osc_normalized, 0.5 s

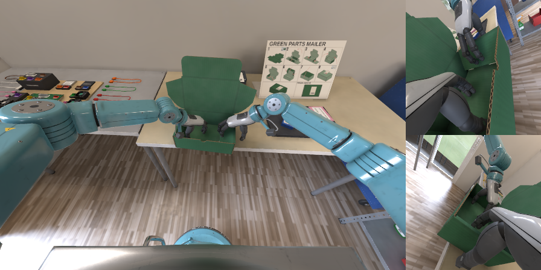R 522 -128 848, 0 4 -100, 28 96 4, 76, tips 15 4 125, 21 88 126, 4 100 126. L 554 31 817, 0 0 -100, -57 82 0, 65, tips 15 -8 125, 21 -86 125, 5 -88 125. Base. Head 0 52. Camera 156 0 1319, 62 0 -79, 0 -100 0

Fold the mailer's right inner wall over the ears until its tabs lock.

[0.056, 0.048, -0.027, -0.062, 0.014, 0.099, -0.47, 0.000, 0.006, -0.001, 0.002, -0.006, -0.003, 0.000, -0.009, -0.002, 0.000, 0.000, 0.000, 0.000, 0.000, 0.000, -0.39, 0.000, 0.000, 0.000, 0.000, 0.000, 0.000, 0.000, 0.000, 0.000, 0.000, 0.000, 0.000, 0.000, 0.000]
